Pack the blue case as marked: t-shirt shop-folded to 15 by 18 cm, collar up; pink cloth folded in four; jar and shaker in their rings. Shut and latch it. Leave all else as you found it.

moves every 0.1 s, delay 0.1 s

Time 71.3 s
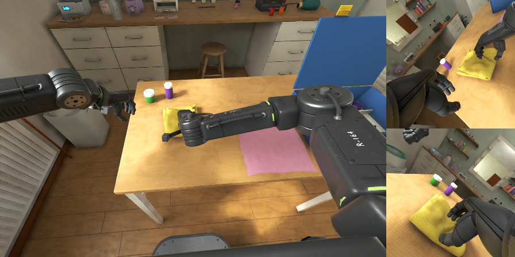C552 R489621348491597524484475595039t513514605i518565606m503565606r489566602l477567592e571564314 L444600342503600500461501408023t512478604i517443605m503443605r490443602l476441592e382540268

R501519499 L489497476500502502500e490500479
R501515501 L492497482
R501511501 L495498487500501501500
hold
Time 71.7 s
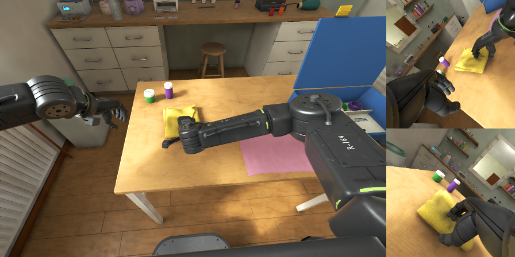C552 R489628347491596525484474595039t513514605i518565606m503565606r489566602l477567592e569569313 L439599334501600500459501409023t512478604i517443605m503443605r490443602l476441592e378540260

hold
R501500499 L501499498
hold
hold
hold
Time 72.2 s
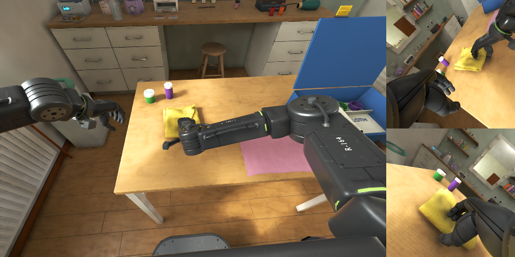C552 R489630348491596525484474595039t513514605i518565606m503565606r489566602l477567592e569570313 L439599332500600500459500409023t512478604i517443605m503443605r490443602l476441592e377541258

hold
hold
R501499500
L502499500
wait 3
R501500499
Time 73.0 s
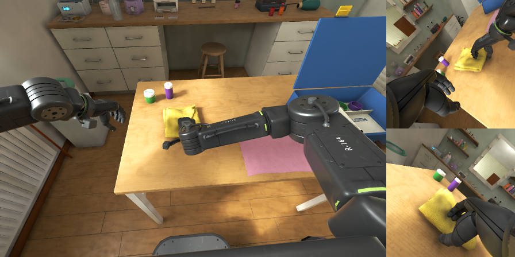C552 R489630348491596525484474595039t513514605i518565606m503565606r489566602l477567592e569570313 L439599333500600500459500409023t512478604i517443605m503443605r490443602l476441592e377541259

R501501499t500502500i500499500m500499500r501497500l500499500
R501501500i500498500m500498500r501498500l500498500
R501501502t500503500i500496500m500496500r500498500l500499500
Rt500505499i500497499m500498499r500494500l500495500
R501500503t501516497i500492499m500496499l500493500
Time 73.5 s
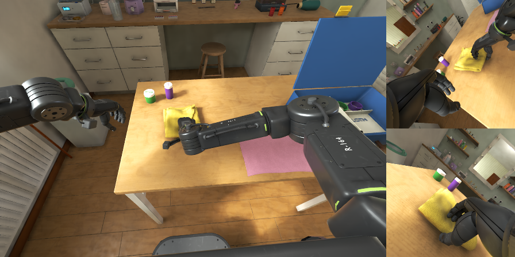C552 R489630348491596525484474595034t513516605i518562606m503563606r490563602l477566592e569570313 L439599333500600500459500409023t512478604i517443605m503443605r490443602l476441592e377541259

R501500503t502524493i499488497m500494498r500495500
R500500503t502524492i499487497m500492498r500497500l500496499
R500500502t502517493i500489497m500492498r500495500l500495500
R500500502t501509496r500495500l500495500
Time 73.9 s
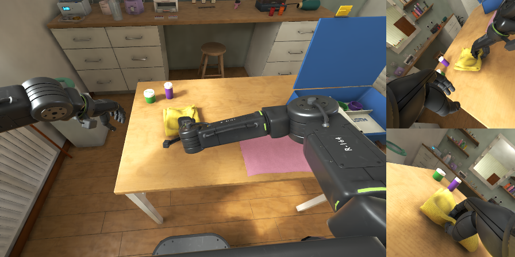C552 R489630349491596525484474595003t514538599i517552603m503555603r490557602l477558592e569570313 L439599333500600500459500409023t512478604i517443605m503443605r490443602l476441592e377541259

R501500502t501508497i500491498m501495500r500496500l500496500e498498501
R501500502t501509497r500497500l500497500e498498501
R500500503t501510496i499490497m500495499r500497500l500497500e498498501
Rt501512495i499489496m500494498r500497500l500497500e498499501
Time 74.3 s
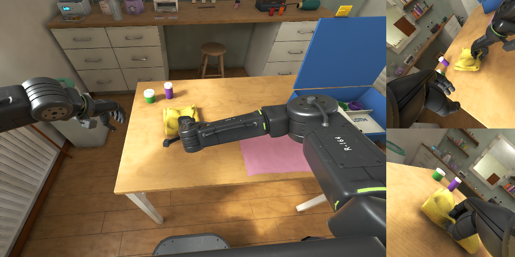C552 R489630350491596525484474595000t515539600i518551604m504552604r490551602l476553592e569570313 L439599333500600500459500409023t512478604i517443605m503443605r490443602l476441592e377541259

R500500502i499488496r500497500l500497500
hold
Rt501512494i500487496r500498500
Rt501513494m500494499l501499500
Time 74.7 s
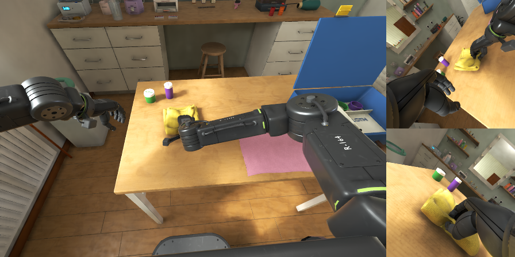C552 R488630351491596525484474595000t514539600i518551605m503551604r490547602l477550592e568569313 L439598333500600500459500409023t512478604i517443605m503443605r490443602l476441592e377541259

hold
Ri499486495m500494498r500499500l500498500
Rt501514493m500493497r500498500
Rt501515493
Rl500499500
hold
Ri500485495
hold
R501498499r500499500l500499500
R501496500499500500500t502516492i500484494m501493497
R501493501
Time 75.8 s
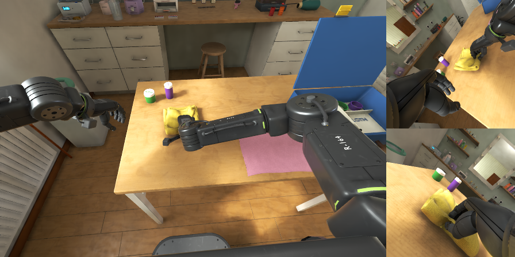C552 R488630351491596525484474595000t514539601i517551606m503550605r490545602l477547592e568569313 L439598333500600500459500409023t512478604i517443605m503443605r490443602l476441592e377541259

R501490502498500499500
R501485502497500499500
R501481503496500499500m501493498
R501478504496500499500r500499500
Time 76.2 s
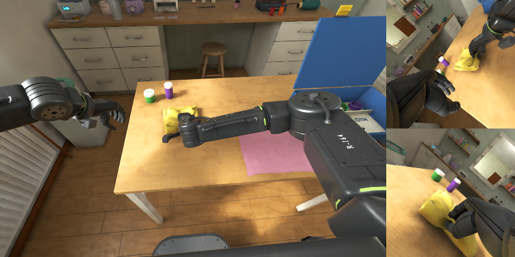C552 R489627352492597523484476596000t515539601i517551606m503549604r490545602l476546592e569567314 L439598333500600500459500409023t512478604i517443605m503443605r490443602l476441592e377541258

R500476506496500499500t501516492l500499500e500483503
R500475507495500498500e497479504
R500474507495500498500t501517492i499483494m500494497
R501474508495501498500
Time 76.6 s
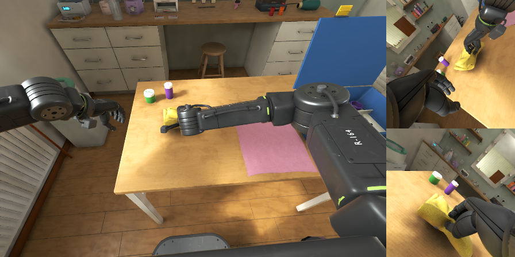C552 R488620354493598518484481597000t515539601i517551606m504548605r490544602l476546592e569562315 L439598333500600500459500409023t512478604i517443605m503443605r490443602l476441592e377541258

R501475509495501498500r500499500
R501476510495500498500i500482493m501493497l500499500
R500475511495500498500t502518491
R500475512495500498500r500499500
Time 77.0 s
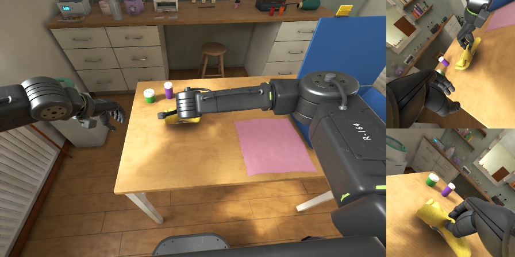C552 R488612357496599512484488598000t514539602i517551606m503548605r490543602l476545592e568556316 L439598333500600500459500409023t512478604i517443605m503443605r490443602l476441592e377541258

R500475512495500499500e494483502
R500476511495500499500m500493497e494479501
R501476511495500498500e491473501
R501476509495500498500l501499500e493476500
